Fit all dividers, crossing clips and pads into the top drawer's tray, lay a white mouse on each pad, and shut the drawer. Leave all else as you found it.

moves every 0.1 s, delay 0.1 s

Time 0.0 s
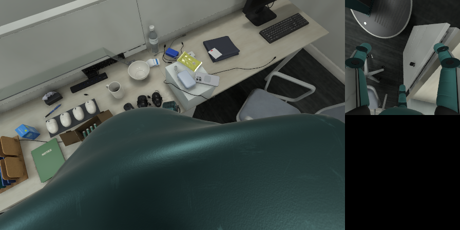C570 R502724304500600500462500592148t500416653i573542653m427542653e494642259 E478570

hold
E509497
E531490
E562480
E595469
E622460
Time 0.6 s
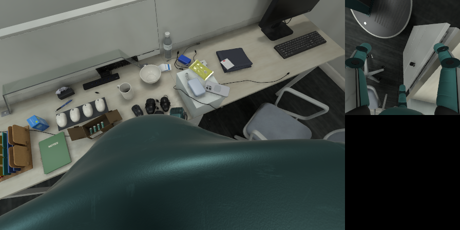C567 R512725302500600500477500597148t500416653i573542653m427542653e498643258 E487567

E639455
E643453
E635456
E614463
E583473
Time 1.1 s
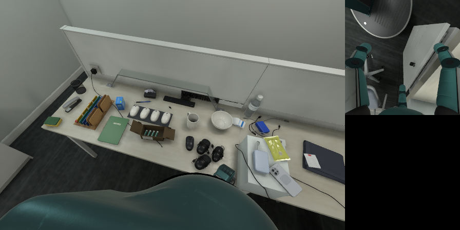C553 R553729272500600500547500588148t500416653i573542653m427542653e513647249 E528553

hold
hold
hold
hold
hold
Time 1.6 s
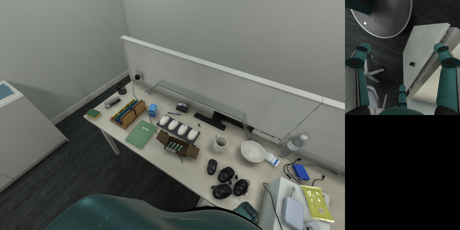C549 R561730258500600500566500575148t500416653i573542653m427542653e517648244 E541549

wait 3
B500500496
B500500490
B500500483
B500500476
B500500470
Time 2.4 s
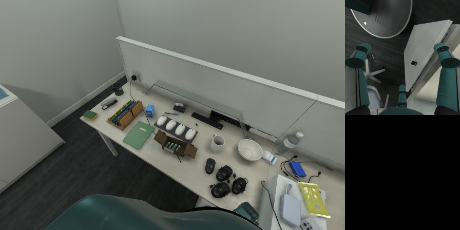C549 R561730258500600500566500575148t500416653i573542653m427542653e517648244 E541549

B500500465
B500500459
B500500453
R500500499 B500500448
B500500444
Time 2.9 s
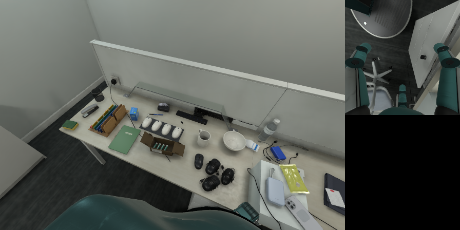C549 R561730258500600500566500575148t500416653i573542653m427542653e517648245 E541549

B500500439
B500500435
B500500430
B500500427
B500500424
